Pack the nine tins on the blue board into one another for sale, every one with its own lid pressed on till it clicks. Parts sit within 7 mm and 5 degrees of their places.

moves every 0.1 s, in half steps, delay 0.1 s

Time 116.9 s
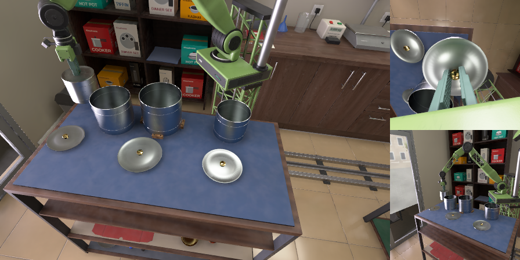C546 R377632447500600500482500598018e452491490

R518398502
R542420505
R568444511
R590466514
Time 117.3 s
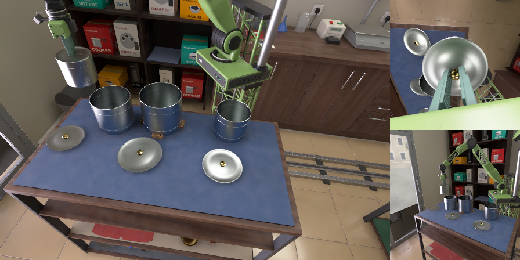C546 R382611448500600500482500598018e464481495

R602478516
R606484517
R606486517
R606486517
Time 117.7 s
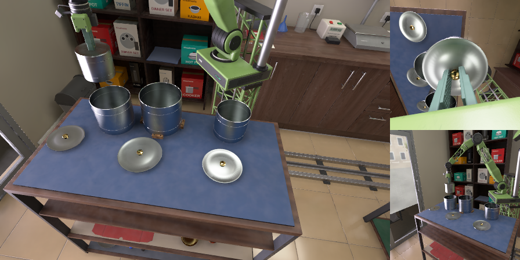C546 R403606451500600500482500598018e480471500

R606486515
R596486514
R582486513
R556488509
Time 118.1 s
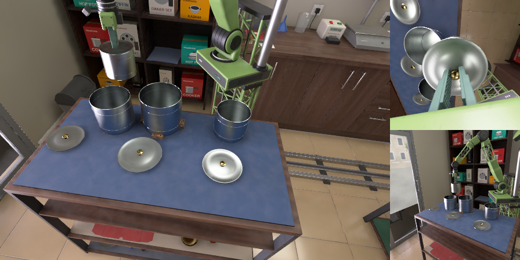C546 R425605454500600500482500598018e495463505

R534492505
R515494500
R504494501
hold
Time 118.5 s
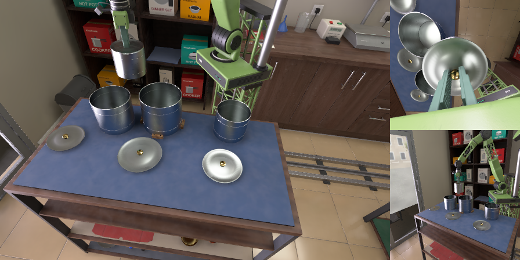C546 R434604456500600500482500598018e501461507

hold
hold
hold
B498502504
B491507515
